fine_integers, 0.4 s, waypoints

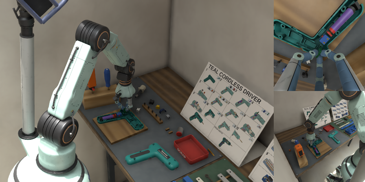R 377 203 47, 0 1 -100, -1 100 1, 6, tips 0 -12 147, 9 6 146, -9 6 147. Base. Camera -339 -1124 1263, 41 69 -59, 86 -51 0
37681,20265,4665,-124,31365,86,621,0,-1193,14697,883,599,14638,-892,592,14689,0,0,0

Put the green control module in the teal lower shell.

37672,20262,4417,-121,31363,89,0,0,-612,14448,687,136,14449,-710,132,14504,-7,-6,0
